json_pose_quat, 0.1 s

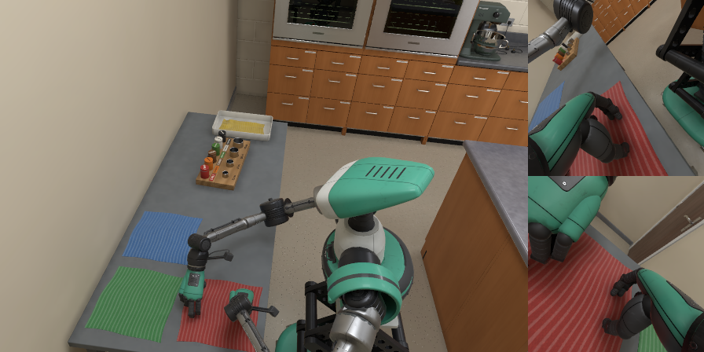R 530 104 15, 1 0 -100, 1 100 0, 44, tips 15 13 124, 23 69 124, 6 77 124, -10 40 63, -21 39 56. L 366 112 15, 0 -1 -100, 0 100 -1, 45, tips 14 -13 124, 24 -69 125, 6 -79 125, -10 -40 66, -22 -39 59. Base. Camera 316 847 1190, 3 -78 -62, -99 -9 7
{"right": {"position": [0.530, 0.104, 0.015], "rotation": [0.006, 0.006, 1.000, 0.001], "gripper": 0.044, "thumb": [0.015, 0.013, 0.124], "index": [0.023, 0.069, 0.124], "middle": [0.006, 0.077, 0.124], "ring": [-0.010, 0.040, 0.063], "little": [-0.021, 0.039, 0.056]}, "left": {"position": [0.366, 0.112, 0.015], "rotation": [0.002, 0.001, 1.000, -0.004], "gripper": 0.045, "thumb": [0.014, -0.013, 0.124], "index": [0.024, -0.069, 0.125], "middle": [0.006, -0.079, 0.125], "ring": [-0.010, -0.040, 0.066], "little": [-0.022, -0.039, 0.059]}, "base": [0.000, 0.000, 0.000]}

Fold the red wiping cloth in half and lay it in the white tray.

{"right": {"position": [0.530, 0.105, 0.010], "rotation": [0.005, 0.006, 1.000, 0.002], "gripper": 0.029, "thumb": [0.016, 0.025, 0.123], "index": [0.023, 0.066, 0.124], "middle": [0.006, 0.074, 0.124], "ring": [-0.010, 0.040, 0.061], "little": [-0.020, 0.040, 0.054]}, "left": {"position": [0.366, 0.113, 0.012], "rotation": [0.000, 0.002, 1.000, -0.006], "gripper": 0.029, "thumb": [0.015, -0.019, 0.124], "index": [0.024, -0.066, 0.125], "little": [-0.021, -0.039, 0.059]}, "base": [0.000, 0.000, 0.001]}
